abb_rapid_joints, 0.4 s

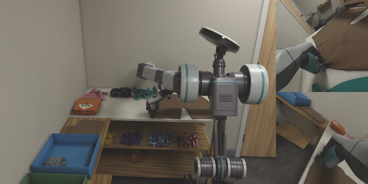R joints 90 0 -90 99 58 -54 8, 449 395 832, 0 6 -100, -2 100 6, 0, tips 20 45 153, 30 58 153, 5 57 153. L joints 108 35 -103 46 138 -69 -93, 879 293 824, 1 -2 -100, -1 100 -2, 0, tips 23 -54 152, 30 -75 153, 6 -70 154. Torso joints 446. Base. Camera -1354 394 1815, 91 6 -41, 6 -100 0
T_ROB_R: MoveAbsJ [90.2,0.0,-90.2,98.5,58.2,-53.7,8.4], vmax, fine, tool0;
T_ROB_R: g_MoveTo 0.0;
T_ROB_R: Set_thumb [20.1,45.5,152.6];
T_ROB_R: Set_index [29.5,57.9,153.3];
T_ROB_R: Set_middle [4.8,57.4,152.9];
T_ROB_L: MoveAbsJ [107.7,34.8,-103.1,45.9,137.9,-68.9,-93.1], vmax, fine, tool0;
T_ROB_L: g_MoveTo 0.0;
T_ROB_L: Set_thumb [22.5,-53.9,152.4];
T_ROB_L: Set_index [29.7,-75.0,153.5];
T_ROB_L: Set_middle [6.0,-70.4,153.8];
Set_torso [446.0];
Set_base [0.0,0.0,0.0];

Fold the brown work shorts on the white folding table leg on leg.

T_ROB_R: MoveAbsJ [91.0,3.9,-86.4,104.9,58.7,-53.1,9.3], vmax, fine, tool0;
T_ROB_R: Set_thumb [25.4,76.1,139.4];
T_ROB_R: Set_index [28.3,39.2,144.5];
T_ROB_R: Set_middle [6.7,49.4,148.2];
T_ROB_L: MoveAbsJ [111.3,36.3,-104.0,51.9,133.6,-67.1,-88.1], vmax, fine, tool0;
T_ROB_L: Set_thumb [25.3,-83.1,138.1];
T_ROB_L: Set_index [29.0,-57.3,146.9];
T_ROB_L: Set_middle [6.6,-60.2,149.2];
